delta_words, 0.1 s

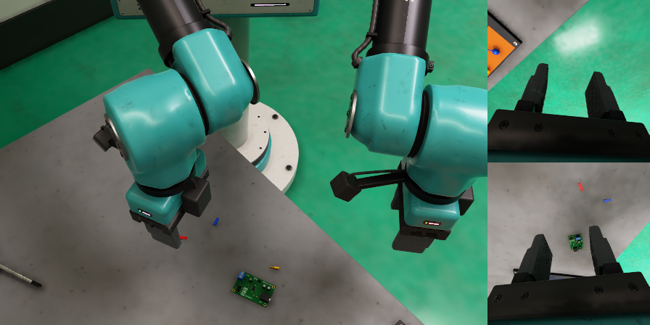R -85 559 315, 3 100 -1, 44 0 90, 50. L 215 565 311, 0 100 0, 15 0 99, 50. Camera 685, 0 81 59, 100 0 0

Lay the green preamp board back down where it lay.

done
